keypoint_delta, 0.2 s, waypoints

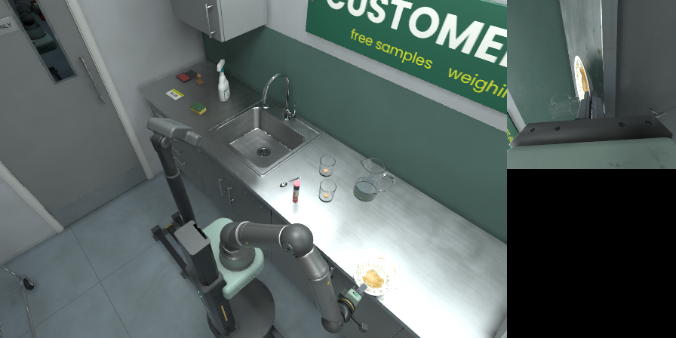R 387 1241 459, 70 34 63, -25 94 -23, 2. Base. Camera 1276, -3 75 67, 100 4 0

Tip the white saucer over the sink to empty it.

R490432559480503517484495518 B500500500
